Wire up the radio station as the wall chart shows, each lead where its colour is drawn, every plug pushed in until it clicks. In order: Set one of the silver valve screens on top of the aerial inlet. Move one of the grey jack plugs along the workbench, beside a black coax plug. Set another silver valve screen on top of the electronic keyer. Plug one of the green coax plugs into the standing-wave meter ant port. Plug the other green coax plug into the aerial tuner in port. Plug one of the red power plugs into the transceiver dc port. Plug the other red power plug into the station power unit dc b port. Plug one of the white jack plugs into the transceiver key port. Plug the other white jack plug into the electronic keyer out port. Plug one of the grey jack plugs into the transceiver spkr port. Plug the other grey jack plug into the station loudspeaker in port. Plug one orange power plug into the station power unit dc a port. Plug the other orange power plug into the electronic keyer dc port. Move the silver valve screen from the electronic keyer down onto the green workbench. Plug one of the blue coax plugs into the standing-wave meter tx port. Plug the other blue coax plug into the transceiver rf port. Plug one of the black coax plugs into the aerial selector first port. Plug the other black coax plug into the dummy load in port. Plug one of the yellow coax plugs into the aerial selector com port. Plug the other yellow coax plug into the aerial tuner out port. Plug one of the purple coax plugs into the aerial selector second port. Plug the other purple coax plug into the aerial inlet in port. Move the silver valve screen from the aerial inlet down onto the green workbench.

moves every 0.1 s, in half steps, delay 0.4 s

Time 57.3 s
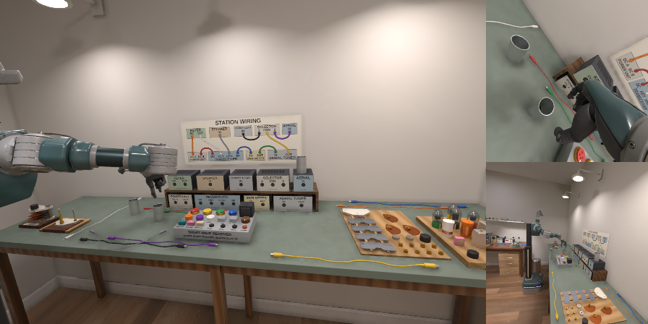C513 R385601528517599501495500600046t515505621i515588623m506543574r490540566l478539559e429540439

hold
R495518509
R490540518
R490556518
R492556512
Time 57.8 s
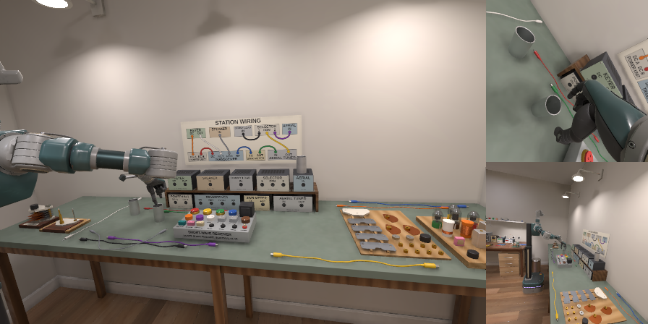C513 R384606528518598501494500600046t515505621i515588623m506543574r490540566l478539559e429541440

R494546504
R496534499
R499516497e499500502
R499506497
hold
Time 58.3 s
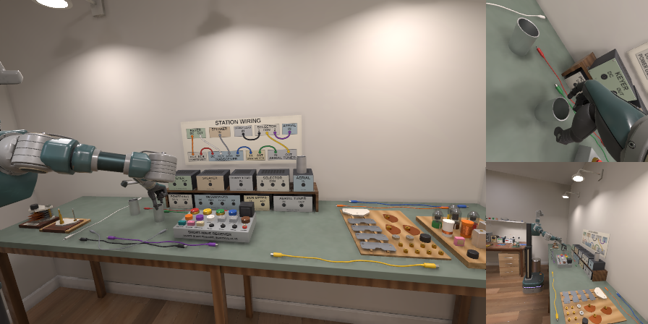C513 R383616532517598501494500600046t515505621i515588623m506543574r490540566l478539559e426546443

hold
Rt499502498i500497496
Rt500506492i500495493
Rt500506491i500496492
Rt501505492i500496493
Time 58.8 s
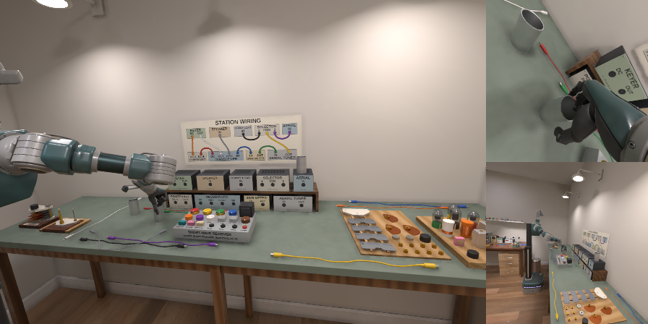C513 R383620532517598501494500600046t515505621i515588623m506543574r490540566l478539559e425548444

Rt501505492i501496492
Rt501506494i501495494
Ri501496496
Rt500504499i500499500
Rt500501500i500498500
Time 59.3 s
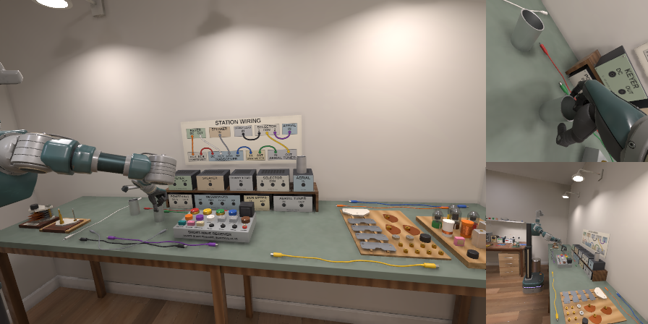C513 R383620532517598501494500600035t515512612i515581613m506543574r490540566l478539559e425548444

Rt500503500i500495499m500500498r500501498l501500498
Rt501505499i501493498m500500497r500500497
Rm500500497l501500497
Rt500507499i501493498m500500497r500500497
Rt500508498i501492498m500500497r500500497l501500498
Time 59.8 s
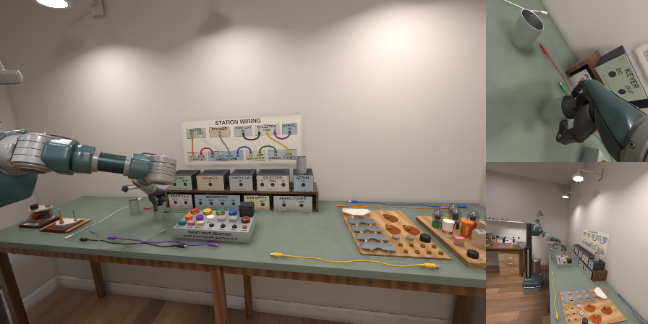C513 R383620532517598501494500600029t516517607i516579609m506543574r490540566l478539559e426548444

Rm500500497l500500498
R498494499m500500497r500500497l500500498
R498476499
R498454499500502500500m500500497r500501497l500501498
R498432499
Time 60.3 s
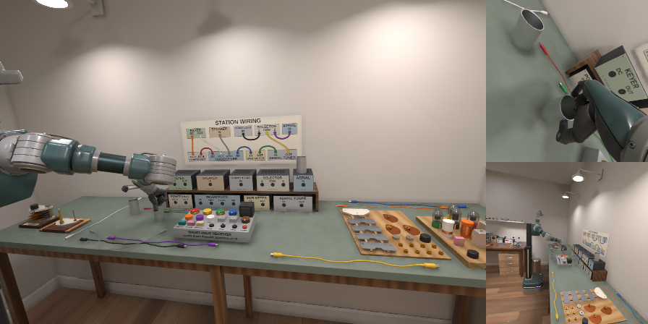C513 R383620532517598501494500600028t516518607i516577608m506544569r490540561l479539556e426548444

R497418497
R497402497m500501498r500501498l500501498
R497392497
R496386499e509456499
R498386499r500502499l500501500e509454499
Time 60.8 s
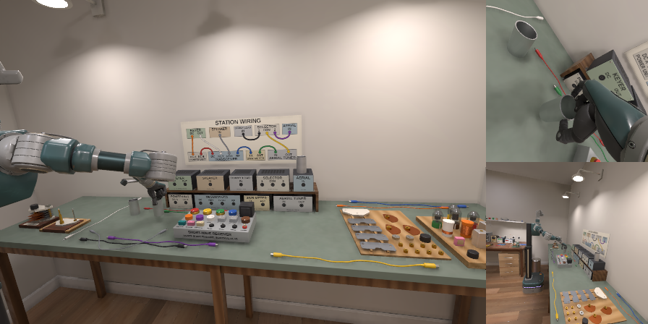C513 R383610532517598501495500600028t516518607i516577608m506544565r490541558l478540553e427545444

R496390499e506458502
R497396501e502466505
R505414510e499474510
R512436526e497480514
R528466548e491490525
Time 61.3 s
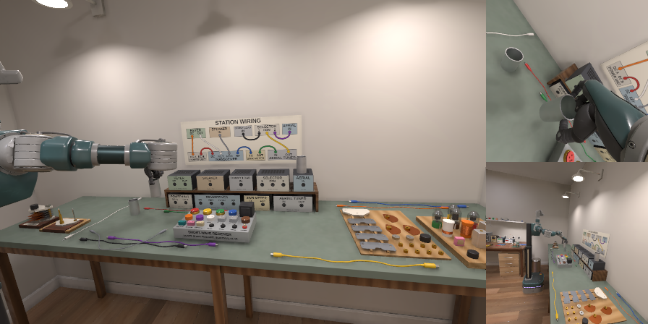C513 R383583532518598501495500600028t516518607i516577608m506545563r490542556l478542551e429535443

R539486569e489494530
R550498586
R552498593
R554498593
R554498593502500501500
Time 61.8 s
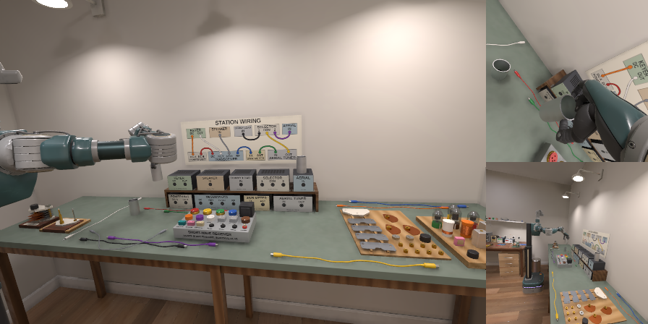C513 R387567539518598501495500600028t516518607i516577608m506545563r490543556l478542551e428528446

R552496588
R546496580
R538500566
R530506553e465498545
R518514532e476502526
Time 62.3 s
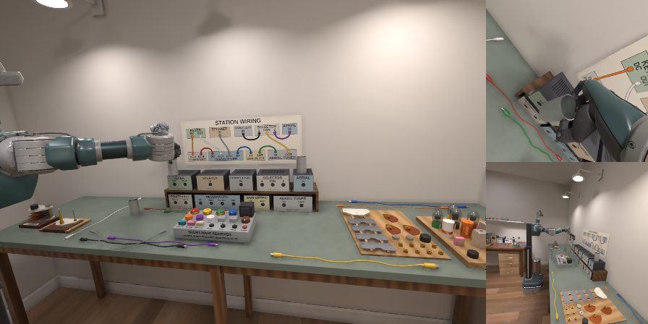C513 R401567563517599500495501600028t516518607i516577608m506545563r490543556l478542551e422529459

R508518513e488502515
R502516501e495506507
hold
hold
hold
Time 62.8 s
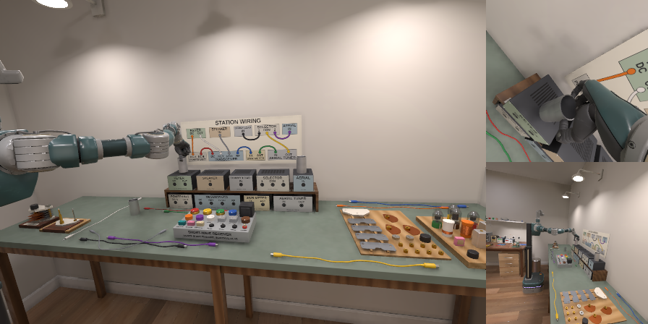C513 R409569577517599501495500600028t516518607i516577608m506545563r490543556l478542551e414528471

hold
hold
hold
R495498496
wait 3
Rt500503499i501496499
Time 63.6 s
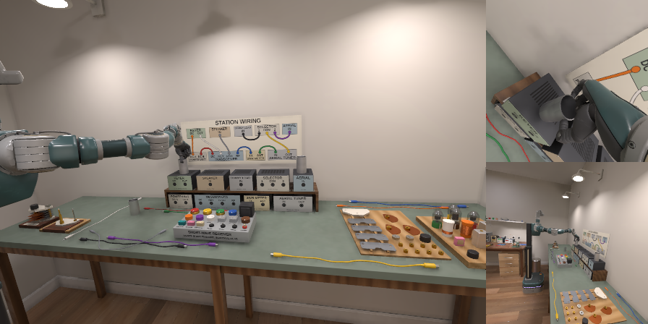C513 R410570578517599501495500600028t516518607i516577608m506545563r490543556l478542551e413529471

Rt501500500i500499500
Rt500499500i500501500
Rt499498500i499501500
Rt499498501i500502502
Rt499497503i500502504
Rt499492510i499508512m500499504r500498504l501498502
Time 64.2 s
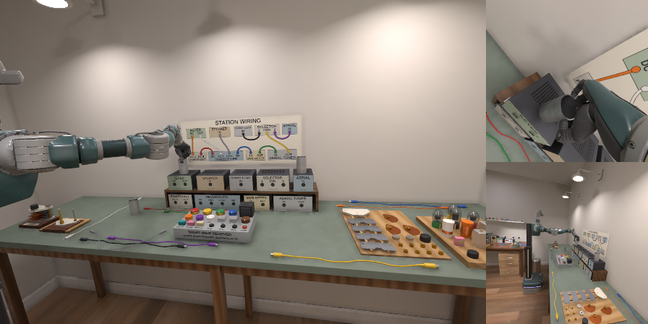C513 R410570578517599501495500600029t517518607i516578608m506545563r490543556l478542551e414529471

Rt499491513i500504511m500500506l500499503
Rt500494510i500505508m500500506r500498507l501498505
Rt500498504m500500506
Rt500500501m500499505l500500502
Rt500499500r500500502l500500502
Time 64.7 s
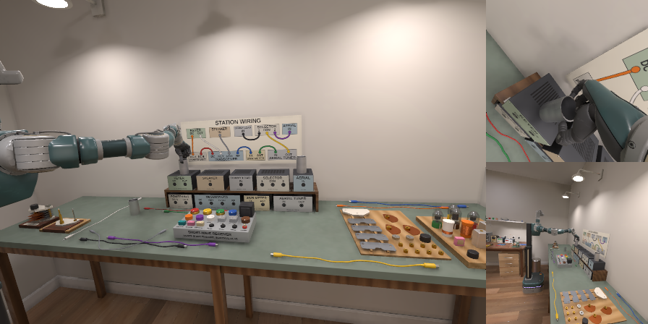C513 R410570578517599501495500600036t516513611i515583614m506544564r490543556l478541552e414529471

Rm500500502r500500502
Rt500499500l500500502
Rr500500502
hold
Rt499500500l501499501
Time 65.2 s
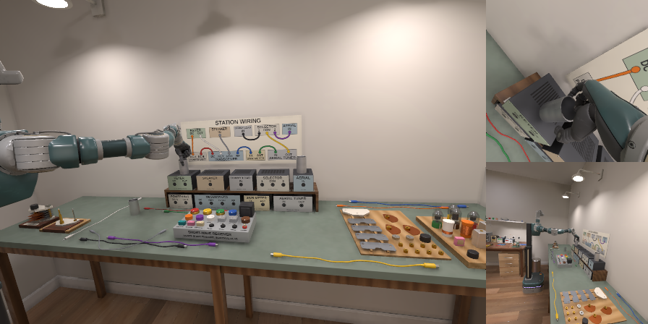C513 R410570578517599501495500600044t515507621i515588622m506543573r490541564l478540557e414529471

R496486499
R496468499
R496452499
R497448497t499500500
R497458497
hold
Rt501499500
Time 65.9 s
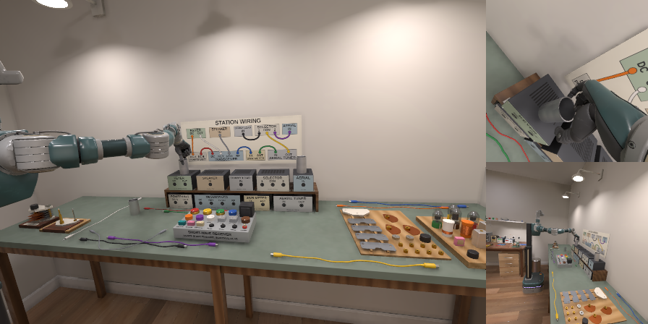C513 R410568578517599501495500600045t515506621i515588622m506544574r490540566l479539559e413528471

R496498499
Rt500499500
R488494485t500504496i500494492
R475492463t501511486i501489485
R460502439t502513486i501489487
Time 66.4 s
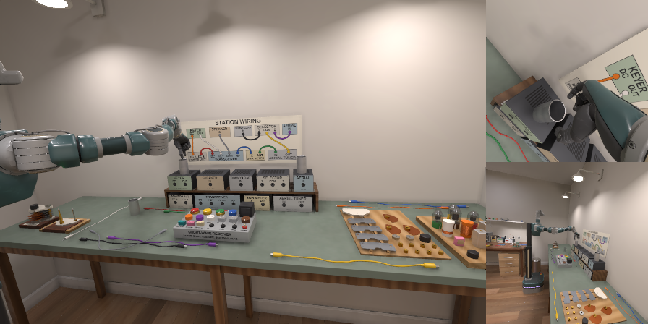C513 R410560578517599501495500600045t514505621i515588622m506544574r490540566l479539559e413525472

R451524423t501510490i501491493
R445548417499504504500t501509496i501491498e536522445
R446562419499512515500t501505499i501495500e532526446
R450572425500520523500i501495500e527530448
R456582433501526532500i500497500e526534445
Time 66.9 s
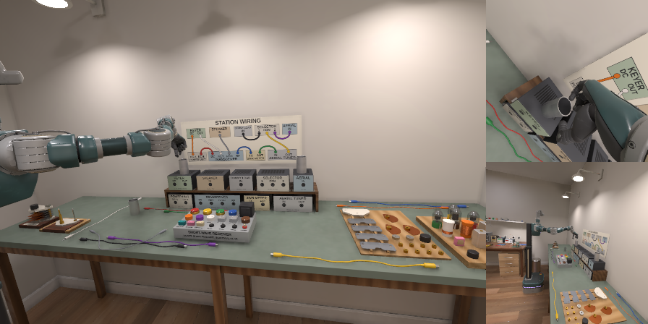C513 R404560569517599501495499600028t516517608i516576608m506544574r490540566l479539559e417525467

R464592445503530535500i500497500
R475600457504532536500t500503500
R482606472506532536500t500502500
R489612483509532535500t500502499i500497499m500500499r500500499l500500499
R495612490511532534500t500501500i500499500m500500501r499500500l500500501
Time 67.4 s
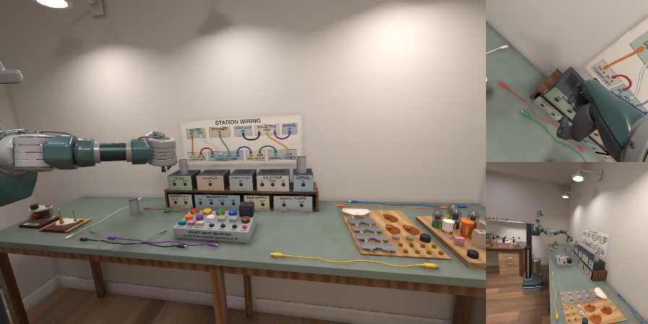C513 R392578551500600501510499600017t517523607i517567608m506544574r490540566l479539559e426532452

R498608495512530532500t500501500i500499500m499500500l500501500
R499592497513526528500t501502500i500501500m500500501l500500501
R497572497512520521500i500501500
R497546497509514512500t500501500
hold
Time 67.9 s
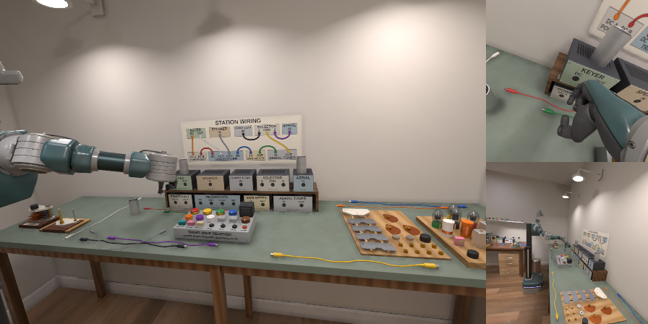C513 R388605546471595512538500593013t517526606i517565608m506543574r490540566l479539559e427545443

hold
R498498499500500500500
Re501492503
hold
hold
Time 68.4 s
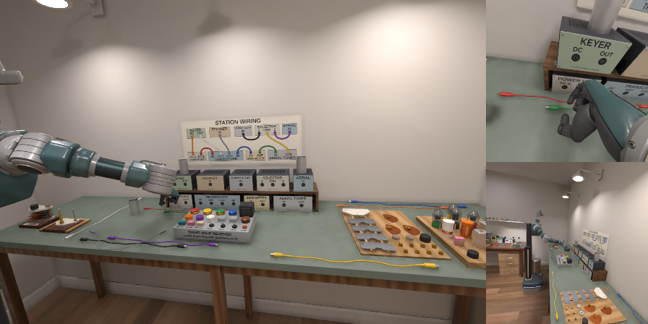C513 R387618546461589523550500587012t517528606i517566608m506543574r490540566l479539560e425554439

hold
R493516513
R489534526
R485550537
R485554537
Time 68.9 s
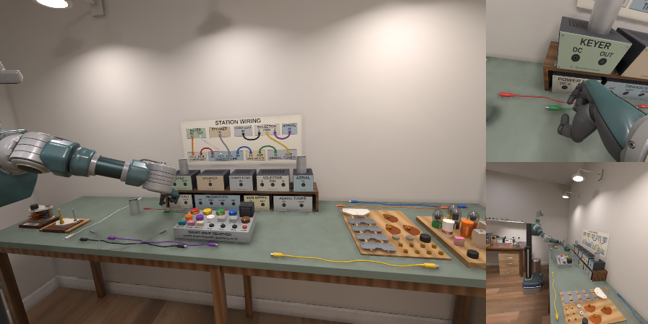C513 R387619546461589522550500587012t517528606i517566608m506543574r490540566l479539560e425553439

R486552527
R488546515
R493536508
R494526504
R497512501
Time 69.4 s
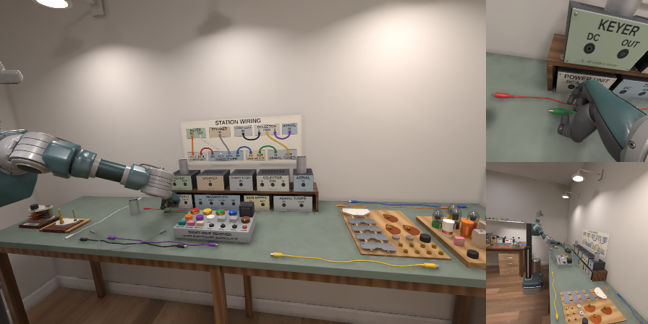C513 R385629553461589522549500587012t517528606i517566608m506543574r490540566l479539560e420559446

hold
hold
hold
R496500499
hold
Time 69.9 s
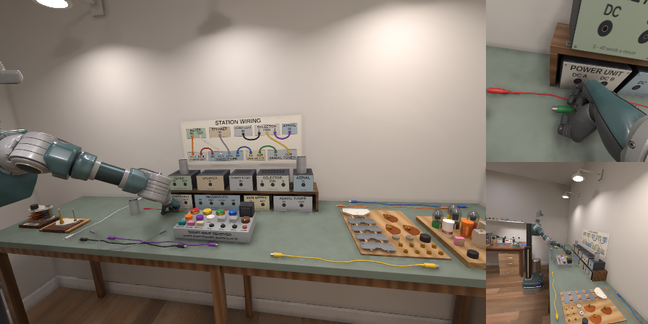C513 R384636555461589522550500587012t517528606i517566608m506543574r490540566l479539560e416564449

R496502499
R499502497
R499502497t500505500i500495500
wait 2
Ri501495500
Ri501495500
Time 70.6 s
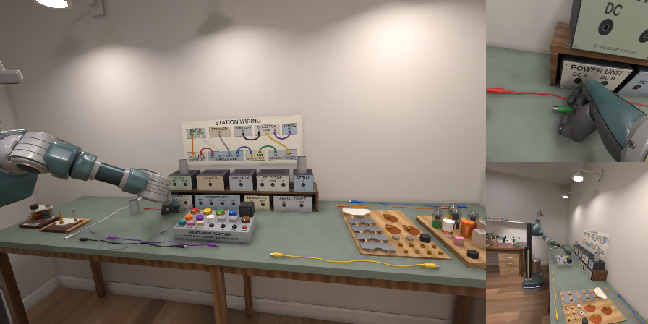C513 R384637555461589522550500587012t517528606i517566608m506543574r490540566l479539560e415564449

Rt500497500i500499500
Rt501509496i502490495m500500498r501500498l500500498
Rt503520489i504482488m500500497r501500497l501500497
Rt503527484i505477483m500500497
R496502499t503524485i505479486m500500497r500500497l501501497
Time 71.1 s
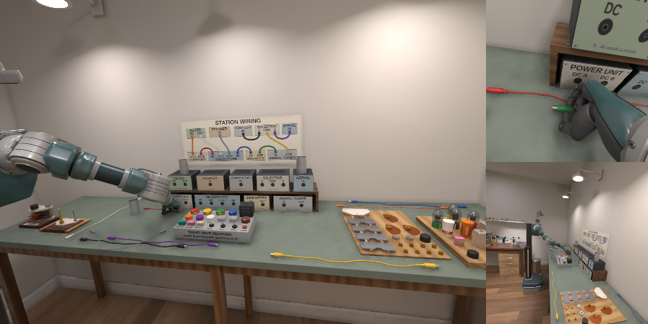C513 R384637555461589523550500587004t517532607i518560608m506543574r490540566l479539560e415564449

Rt502520488i504483490m500500497r500500497
Rt501515492i503486493m500500497l501500498
Rt501515491m500500497r500500497l500500498
Rt502518489i504483490m500500497l500500498
Rt502521487i504481488m500500497r499500497l500500498
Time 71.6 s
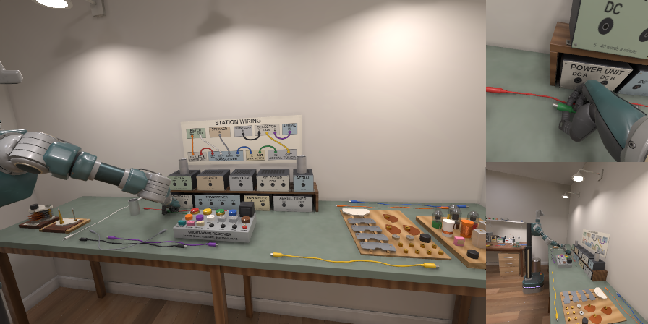C513 R384637555461589522550500587001t518534606i519557606m507544571r491540563l479539557e415565449

Rt503523485i505479486m500500497r499501497l500501498
Rt503526483i505477484m500500497
Rm500501498l500501499
Rr500501499l500501499
R499488497t503526482m500501499
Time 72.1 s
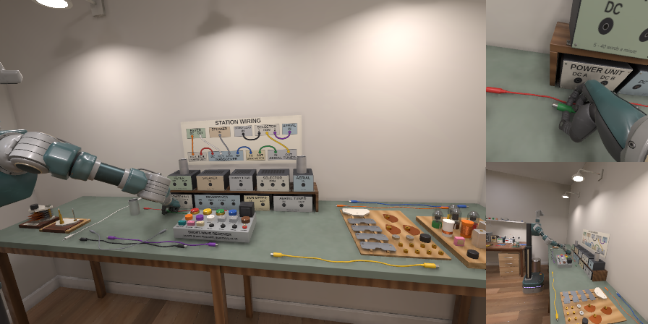C513 R384637555461589522550500587001t518534606i519557607m507544566r490540559l479540553e415565449

R497468497500502500500
R497442497500504500500t503524484i505477485r500501499
R498422493497506501500t502520487i504481488m500501499l500501499
R503406491497510501500t501516490i503484491m500501498r500501498l500501498
R504394489497512501500t501513493i502488494l500501499e527454490
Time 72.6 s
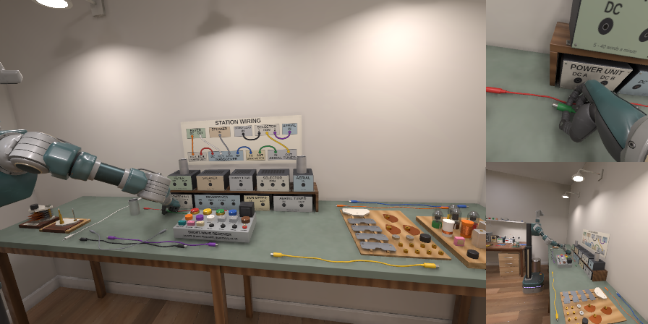C513 R384636555461589522550500587001t518535606i519557607m507545563r490542557l478542551e416564449

R505392487497512503500t501513493m500499500r500501499e527452490
R505390485495512502500t502516491i503485491r500501500l500499501e524452492
R506392483495512502500t502519489i504483489m500500501e520458490
R506390483497512503500t502516491i503485491e518458491
R507392481497512503500t502518489i503483489e515460493
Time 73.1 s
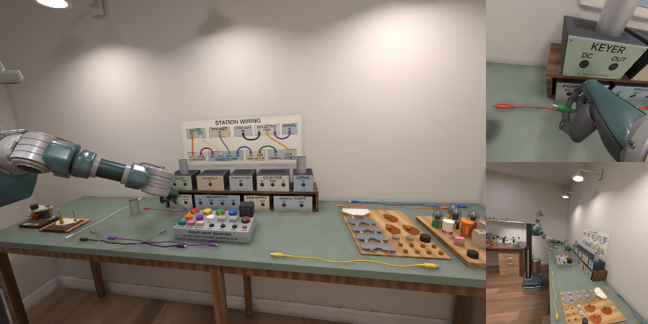C513 R385617554462589524556502583002t518534606i518557607m507546561r490543555l478543550e421557446

R509390482497512501500t502521487i504481487m500500501r500500501l501500500e515458493
R507392479496512501500t502518489i503483489
R509392480495512502500t502521487i503481487
R507392479497512503500t502518490i503483490
R509392480500512506500m500500499r499500499
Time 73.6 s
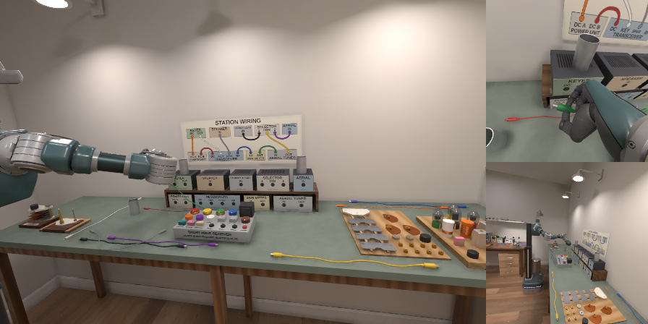C513 R387589550462589525564506576002t518534606i519557608m507545562r490543555l478542550e426546444

R510392478502512507500t502513493i502487493
R510392478504512508500i502488493
R508392477506514508500e506462496
R508394477505514510500m500500501
R511394476507514511500
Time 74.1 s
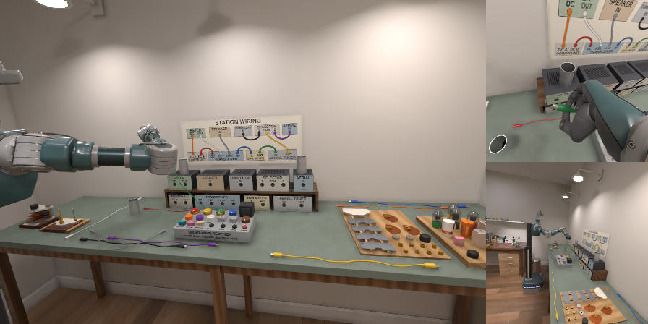C513 R390562545463589527572509569002t518534606i519557607m507545563r490543556l478542551e429536443

R511394476507514511500
R512392477509514512500
R511392476509514512500
R509394475507514509500
R509396475506514506500t504515492i497487492e493456514
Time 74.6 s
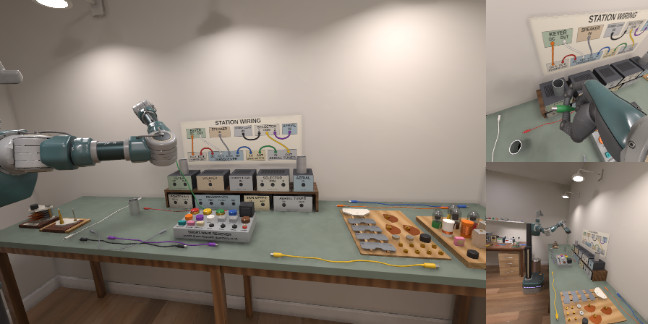C513 R393535540459584536579513560002t517534606i524557607m507545562r489543555l478542550e430527443

R508400477504512506500t505518490i498484490r500500501
R507410479502510505500t505520488i499482488
R506426483501508504500t504522486i503480487
R505442487499506502500t503525483i505479485
R501462490500504500500t503527482i505477483
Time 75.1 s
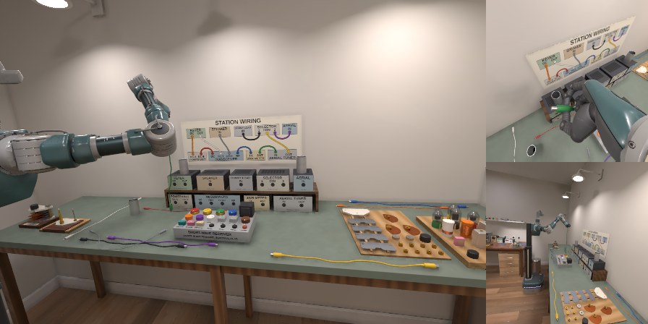C513 R397507535457578546585516551002t517534606i523557607m507545563r489543555l478542550e429519445

R498482493t503525483i505478484r500500499
R497494497500502500500t502521487i504481488m500500499r500501499
Rt501517491i503485492m500501498r500501498l500501499
Rt501513493i502488494m500500498
Rt501513493m500500499
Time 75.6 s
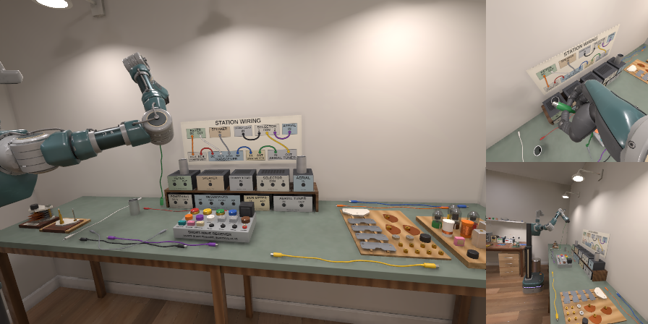C513 R399490531458576550587518545002t520535606i519557607m507545563r490543556l478542550e426510449

Rm500499501r500500501l500500501
hold
B500498500
B500494500
B500488500
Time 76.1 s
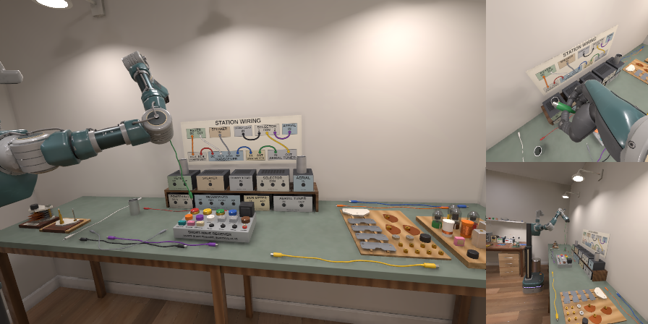C513 R399490531459576550588519544002t520534607i518558608m507546561r490544554l478543549e426510450

B501484500
B501479500
B501476500
B500472500
B501468500
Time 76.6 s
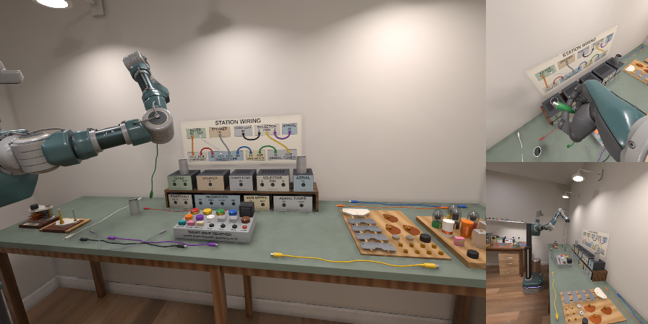C513 R401489531459576550588518544002t520534607i518557608m507545562r490544556l477543550e428510449

B501464500
B501461500
B501458500
B502455500
B502453500
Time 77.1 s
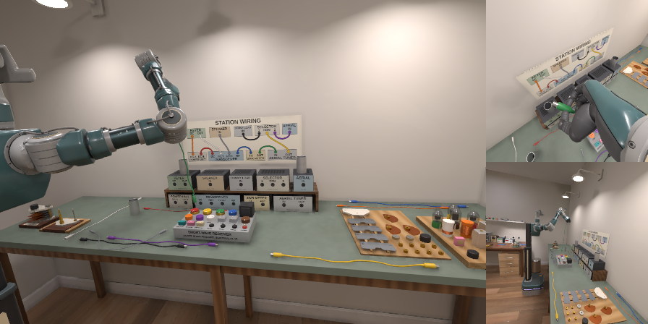C513 R414490529459576550588518544002t520534607i518557608m507545562r490544556l477543550e441510447

B501451500
Rt500513493i503487492m500500501r500499500l501499500 B501449500
R495498496 B501447500
B502446500
B502445500
